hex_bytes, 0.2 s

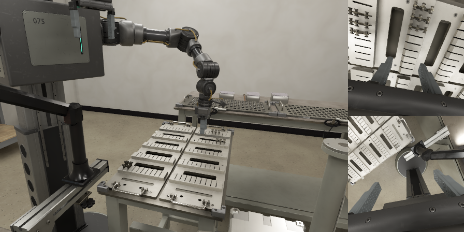R -245 -22 744, 0 100 0, -61 0 -79, 110. L 151 397 1025, 0 100 1, -28 0 -96, 54. Base. Camera 479, 1 31 95, 100 -2 0

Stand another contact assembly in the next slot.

80080080080080080000094D60380F80080080082A800800800
